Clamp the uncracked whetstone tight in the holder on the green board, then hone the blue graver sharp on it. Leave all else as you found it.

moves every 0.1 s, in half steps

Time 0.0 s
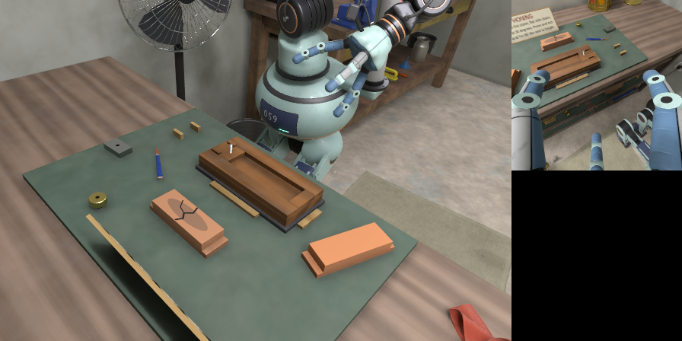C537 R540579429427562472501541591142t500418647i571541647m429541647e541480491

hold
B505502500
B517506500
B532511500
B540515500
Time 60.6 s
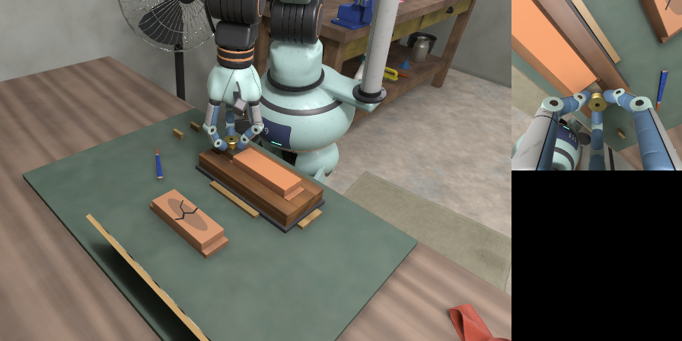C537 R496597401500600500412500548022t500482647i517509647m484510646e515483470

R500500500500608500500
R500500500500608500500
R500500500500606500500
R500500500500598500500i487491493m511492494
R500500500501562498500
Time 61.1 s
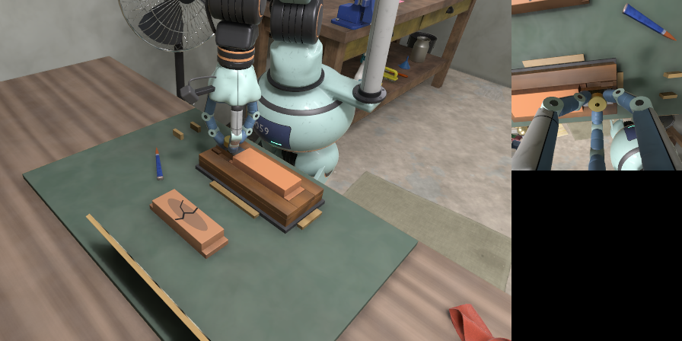C537 R496597401500600500492500600022t500482647i518509647m484510646e515483470

R500500500501524498500
R502500501500504500500t500510495i489493494m509493495
Rt500509496i491494495m507494496
Rt500507497i493495496m505495497
R500500500500498500500t500502499i497498499m502499499
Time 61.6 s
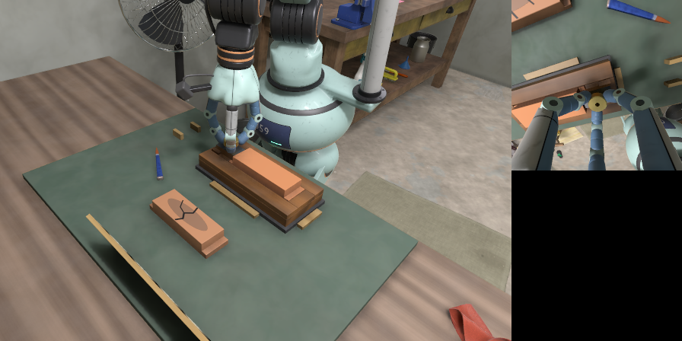C537 R496597401500600500502500600023t500482647i518510647m484510646e515483470

R499500502500494500500t500499500i501500500m499501500
R499500502500486500500t500497500i502501500m497502500
R500500500500472500500t500496500i504502500m496503500
R500500500500440500500t500493499i505503500m494503500
R500498500500408500500t500495499i503502500m497501500
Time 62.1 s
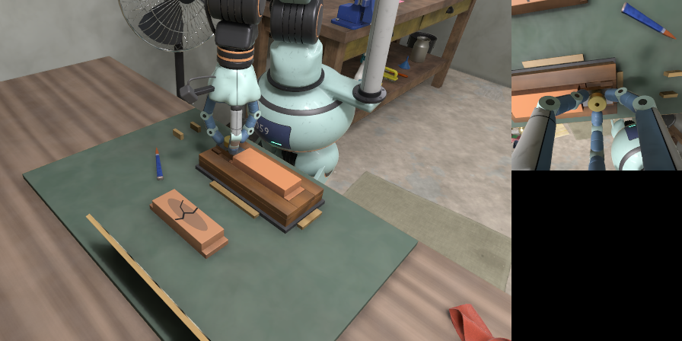C537 R496597401500600500477500597032t500477647i521512647m480512646e515483470

R500498500502394501500t500497499
R500498500500394500500t500499500
R501500498500392500500i499500499
R500500500500392500500t500501500
R500500500500392500500i499500500
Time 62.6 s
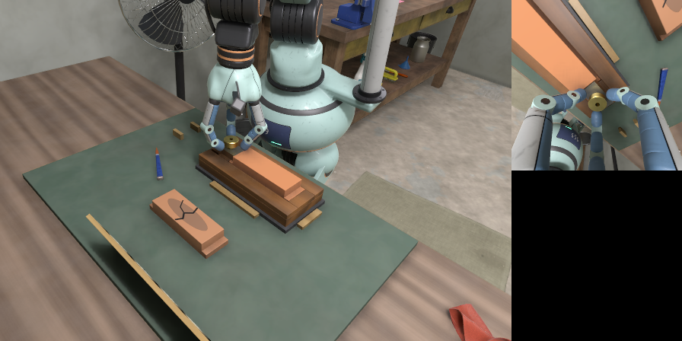C537 R496597401500600501405500532035t500474646i522512646m478513646e515483470

R500500500500392500500
R500500500500392500500
R500500500500392500500
R500500500500392500500
R500500500500392500500
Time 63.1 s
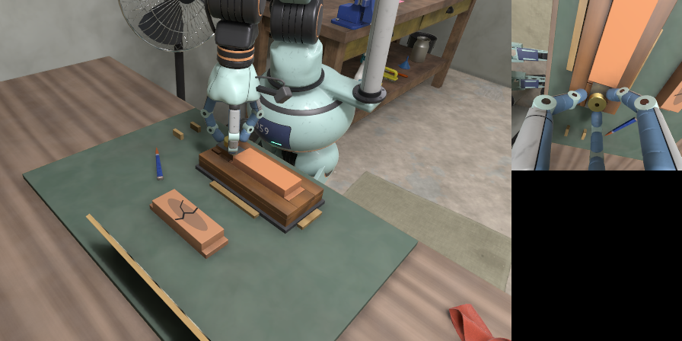C537 R496596401500600501424501435035t500475646i522512647m478513646e515483470

R500500500500394500500
R500500500500394500500
R500500500500392500500
R500500500500392500500
R500500500500392500500
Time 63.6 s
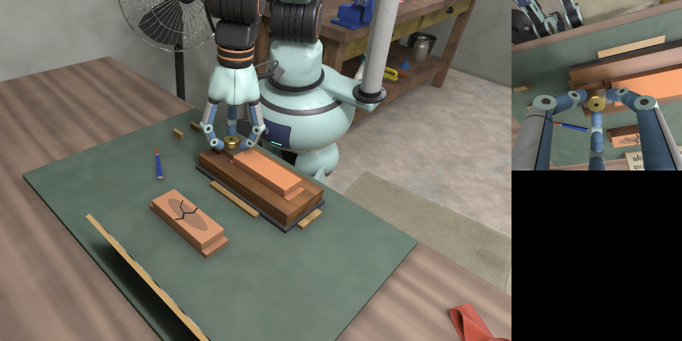C537 R496596401500600501505501400035t500475646i522512647m478513646e515483470

R500500500499392502500
R500500500499392502500
R500500500500392500500
R500500500500392500500
R500500500500392500500
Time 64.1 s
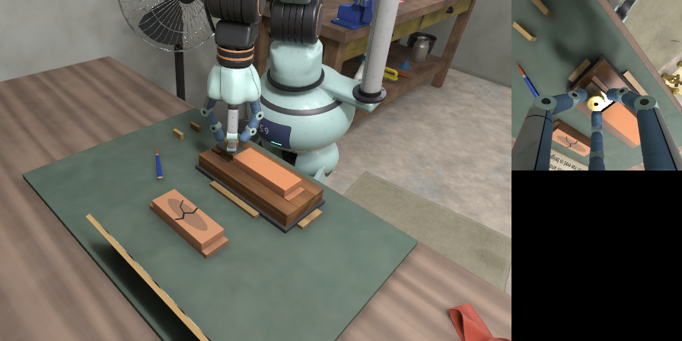C537 R496597401500600500592500461035t500475646i522512647m478513646e515483470

R500500500500392500500
R500500500499394502500
R500500500499394502500
R500500500502392501500
R500500500502392501500
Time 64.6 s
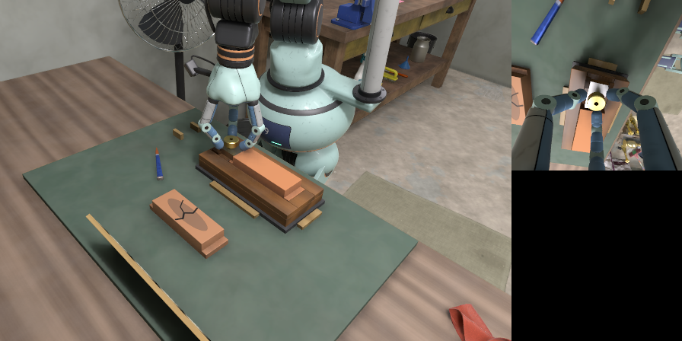C537 R496596401500600501581499559035t500475646i522512647m478513646e515483470

R500500500500400500500
R500500500498438499500
R500500500500478500500
hold
hold
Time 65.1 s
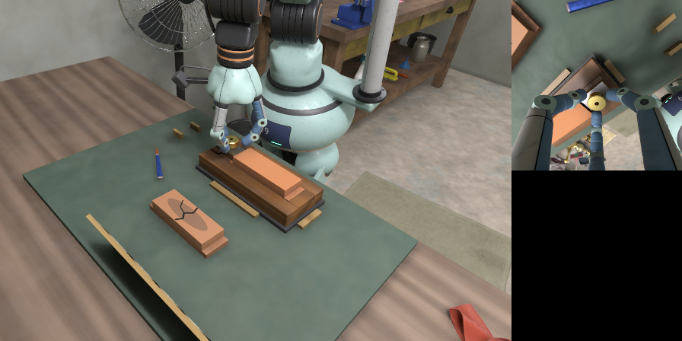C537 R496596401500600501544499590035t500475646i522512647m478513646e515484469

R500500500500504500500t500504500i495497500m504498500
R500500500500508500500
R500500500500514500500t500504500
R500500500500526500500t500504500i495497499m504498500
R500500500498556499500t500504500i499500499m504498500
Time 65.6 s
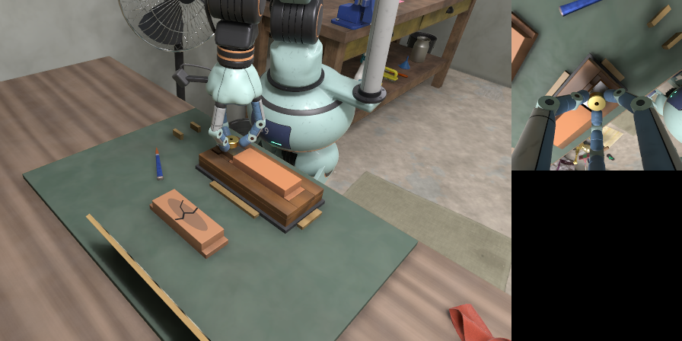C537 R496596401500600501554499584026t500479646i518510647m482511646e515484469

R500502500498584499500t500499500m504498500
R500502500500596500500t500502499i495498498m502498499
R500502500502598501500t500508496i488494495m508495495
R500502500500598500500t500514494i482490491m514491491
R500500500500598500500t500515493i481490490m517490490
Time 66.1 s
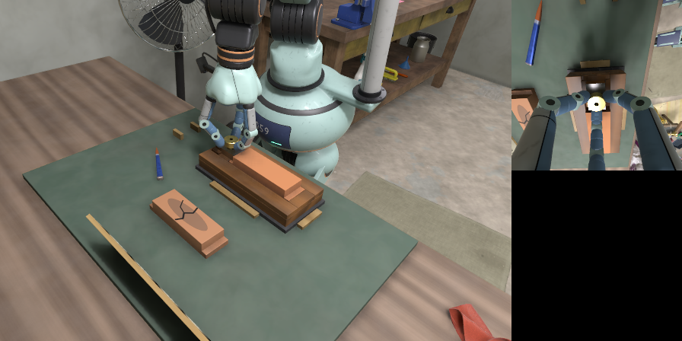C537 R496597401500600500599500513022t500480646i517509646m484509646e515483470

R500500500501600498500t500514494m516491491
R500500500500598500500i483490491
R500500500500598500500
R502500501500598500500i483489491m517491491
R502500501500600500500
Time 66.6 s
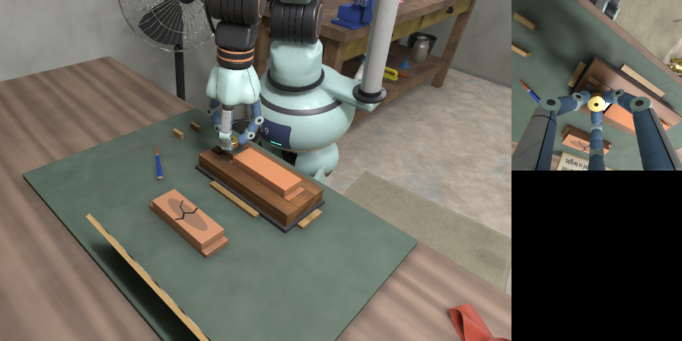C537 R496597401500600501575501434022t500481646i516509646m484509646e515484469

R502500501498598499500
R500500500498598499500
R500500500501598498500
R502500501501598498500
R502500501500598500500
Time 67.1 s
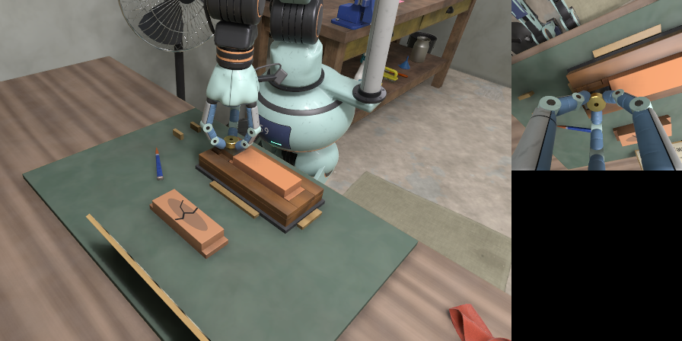C537 R496597401500600501483501401022t500481646i516509646m484509646e514484469

R502500501500598500500
R502500501500596500500
R502500501500580500500
R502500501500560500500
R502500501500554500500
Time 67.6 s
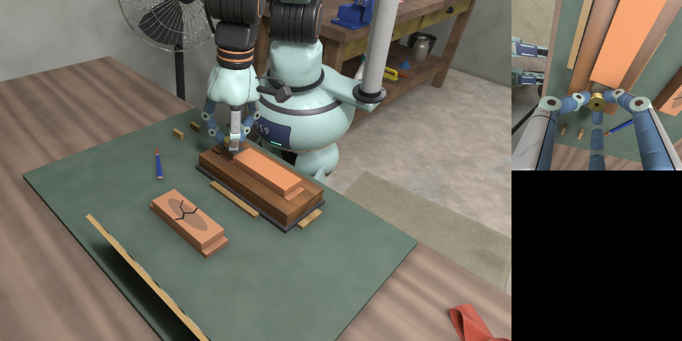C537 R496597401500600501418500443022t500481646i517509647m484510646e515484469

R502500501500552500500
R503500499500552500500
R503500499498552499500
R501500498498552499500
R501500498500552500500i481491490m515487491
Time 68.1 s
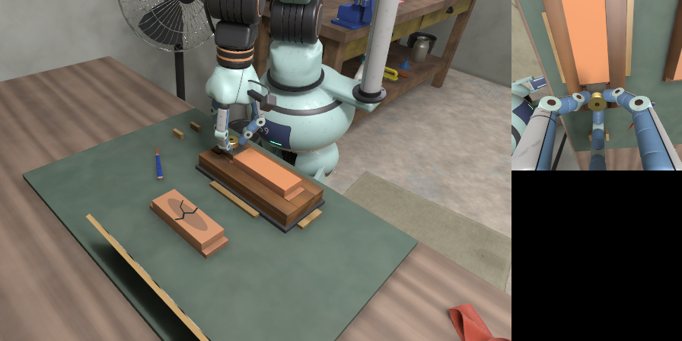C537 R496597401500600500401500489022t500481646i518507647m486512646e515483470

R501500498500552500500
R501500498500550500500i479493490m513485491
R502500501500538500500i479495490m512483491
R500500500500500500500i478497490m511482491
hold
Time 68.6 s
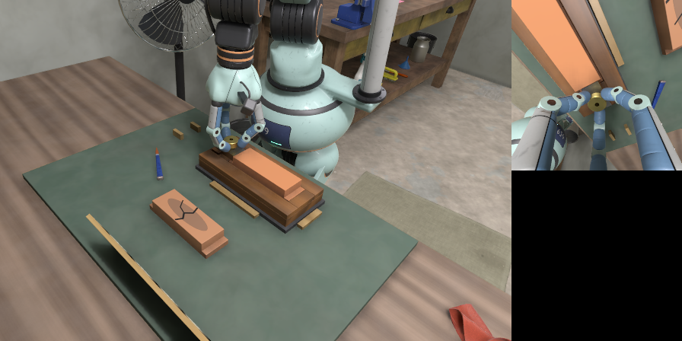C537 R496597401500600500402500520022t500481646i519505646m486513646e515483470

Ri478499490m511481491
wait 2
Ri478498490m511481490
Rt500522488i468492480m522475480
Rt500529482i460487470m531471470
R500500500500508500500t500530481i459487469m531471469
R500500500500518500500
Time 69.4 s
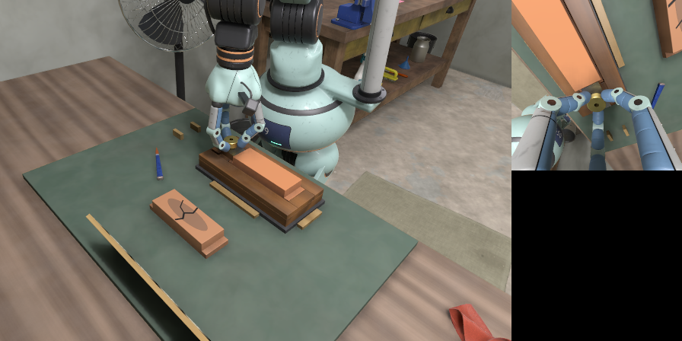C537 R496597401500600501402500521021t500482646i517506646m485511646e514484469

R500500500500524500500
R500500500500526500500i459488469
R500500500500526500500
R500498500500526500500
R500498500500520500500m531470469
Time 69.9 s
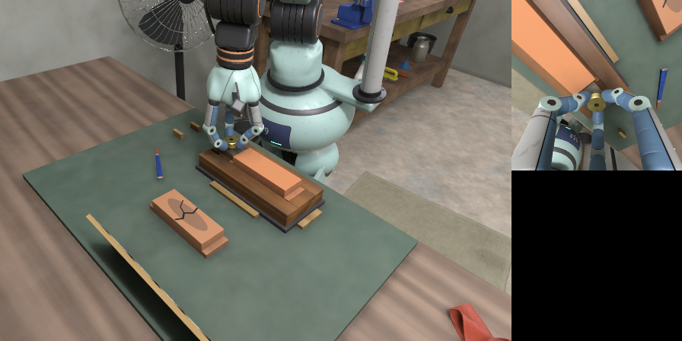C537 R496597401500600501409499543021t500482645i517507646m485511646e514484469

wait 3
Ri459489469m531470468
hold
hold
R500498500500504500500
R500498500500514500500
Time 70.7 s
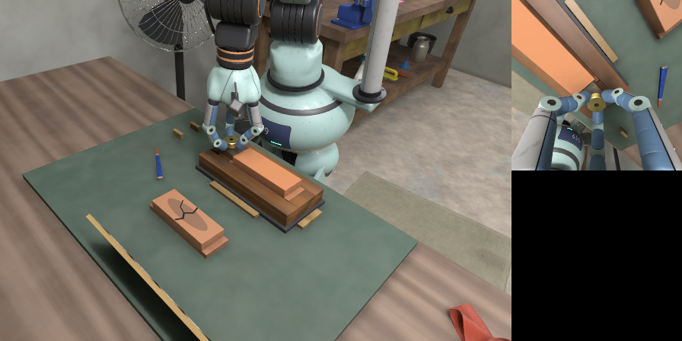C537 R496597401500600501410499544021t500482645i517507646m485511646e514484469

R500498500500522500500t501529482i459490470m531469468
R500498500500526500500
R500498500498528499500
R500498500498528499500
R500498500500526500500t501529482m530468467
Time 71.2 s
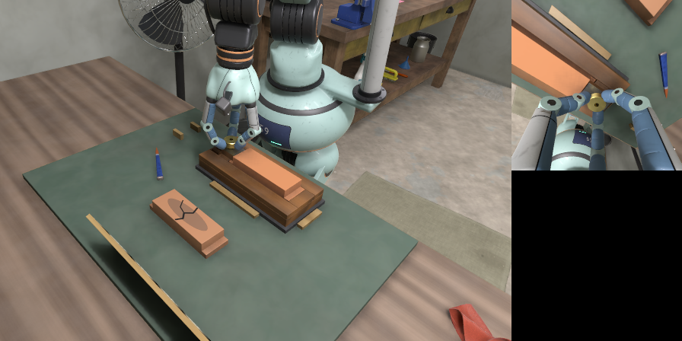C537 R496597401500600500422500563020t500482646i517507646m485511646e515483470

hold
R500498500500506500500
Rt501529482i459491470
hold
Rt501521488i468489479m527476477
Rt500507497i490498496m508492496
Rt500499500i501501500m499500500
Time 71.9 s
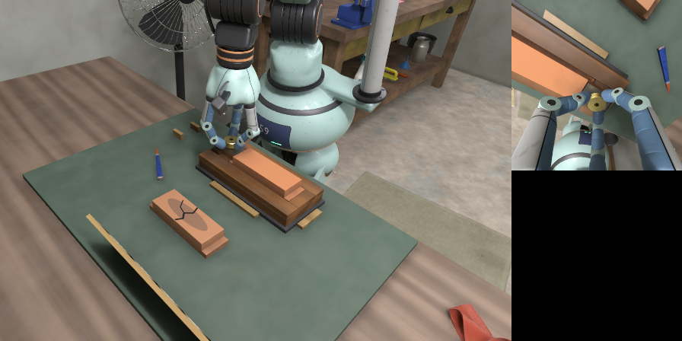C537 R496597401500600500426500567021t500481646i517506646m486512646e515483470

Rt500497500i502503500m497501500
Rt500495500i504504500m495501500
R500498500500500500500t500493500i505506500m493500500
R500498500500494500500t500495500i504505500m493500500
R500500500500484500500i502503500m496500500
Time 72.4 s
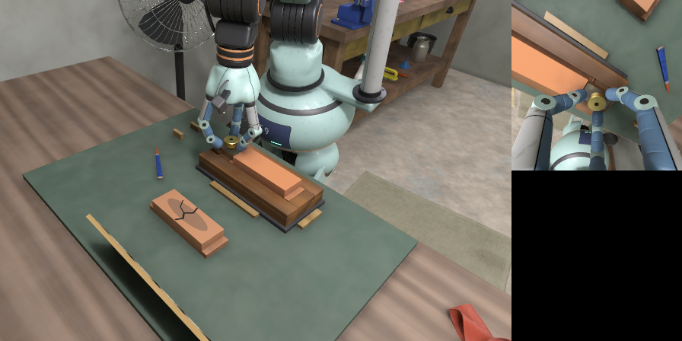C537 R496596401500600500425500566035t500474646i523512646m479513646e515483470

R500502500500470500500
R500500500500440500500
R500498500502412501500
R500498500502402501500t500500501
R500498500500400500500
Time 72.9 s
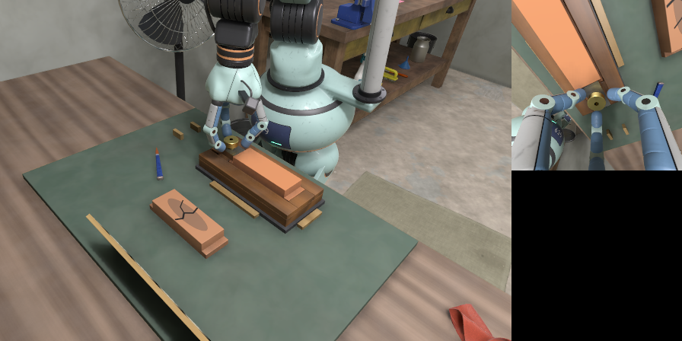C537 R496596401500600501401500510037t500473646i523513646m477513646e515483470

R500498500500400500500
R500498500500400500500
R500500500500398500500
R500498500500398500500
R500498500500400500500
